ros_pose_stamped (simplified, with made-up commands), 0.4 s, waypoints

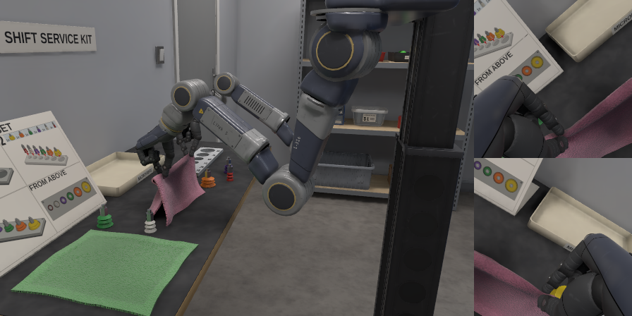R 517 -107 134, 0 19 -98, 100 3 1, 0, tips 16 29 124, 18 45 123, 6 44 63, -10 41 57, -22 41 51. L 516 81 134, -1 -8 -100, -99 12 0, 0, tips 16 -30 124, 18 -45 123, 6 -44 66, -10 -40 58, -21 -40 53. Base. Camera 95 936 448, 23 -93 -28, -97 -25 1
right_pose: {position: {x: 0.5172, y: -0.1071, z: 0.1342}, orientation: {x: -0.692, y: -0.716, z: -0.068, w: 0.064}}
right_gripper: {position: 0.0003}
right_thumb: {thumb_x: 0.0157, thumb_y: 0.0294, thumb_z: 0.1239}
right_index: {index_x: 0.0177, index_y: 0.0449, index_z: 0.1235}
right_middle: {middle_x: 0.0062, middle_y: 0.0443, middle_z: 0.0633}
right_ring: {ring_x: -0.0102, ring_y: 0.0411, ring_z: 0.0568}
right_little: {little_x: -0.0217, little_y: 0.0409, little_z: 0.0514}
left_pose: {position: {x: 0.5158, y: 0.0809, z: 0.1344}, orientation: {x: 0.662, y: -0.748, z: 0.028, w: 0.031}}
left_gripper: {position: 0.0000}
left_thumb: {thumb_x: 0.0155, thumb_y: -0.0300, thumb_z: 0.1239}
left_index: {index_x: 0.0177, index_y: -0.0453, index_z: 0.1235}
left_middle: {middle_x: 0.0062, middle_y: -0.0436, middle_z: 0.0655}
left_ring: {ring_x: -0.0096, ring_y: -0.0403, ring_z: 0.0581}
left_little: {little_x: -0.0213, little_y: -0.0401, little_z: 0.0528}
base: {forward: 0.0000, left: 0.0000, turn_left: 0.000}

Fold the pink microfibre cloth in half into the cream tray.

right_pose: {position: {x: 0.5171, y: -0.1074, z: 0.2144}, orientation: {x: -0.692, y: -0.716, z: -0.067, w: 0.065}}
right_gripper: {position: 0.0000}
right_thumb: {thumb_x: 0.0196, thumb_y: 0.0689, thumb_z: 0.1071}
right_index: {index_x: 0.0246, index_y: 0.0148, index_z: 0.1033}
right_middle: {middle_x: 0.0060, middle_y: 0.0443, middle_z: 0.0635}
right_ring: {ring_x: -0.0102, ring_y: 0.0431, ring_z: 0.0558}
right_little: {little_x: -0.0210, little_y: 0.0402, little_z: 0.0523}
left_pose: {position: {x: 0.5150, y: 0.0816, z: 0.2153}, orientation: {x: 0.663, y: -0.747, z: 0.025, w: 0.030}}
left_thumb: {thumb_x: 0.0196, thumb_y: -0.0696, thumb_z: 0.1061}
left_index: {index_x: 0.0248, index_y: -0.0138, index_z: 0.1024}
left_middle: {middle_x: 0.0062, middle_y: -0.0446, middle_z: 0.0626}
left_ring: {ring_x: -0.0097, ring_y: -0.0410, ring_z: 0.0566}
left_little: {little_x: -0.0215, little_y: -0.0416, little_z: 0.0511}
base: {forward: 0.0004, left: 0.0007, turn_left: 0.000}
